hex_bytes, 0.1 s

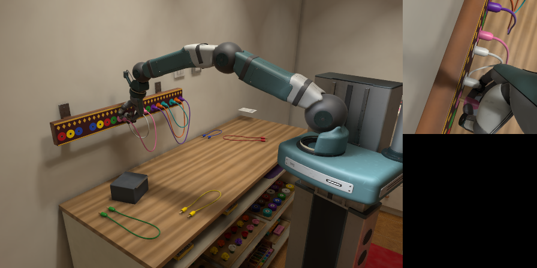R -332 403 1170, -76 63 -17, 48 71 51, 3, tips 16 34 107, 18 58 109, 6 45 63. Base. Camera 1506, 0 37 93, 100 0 0

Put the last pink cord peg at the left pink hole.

80F801807800800800FFF800800800800800800800800800800800800
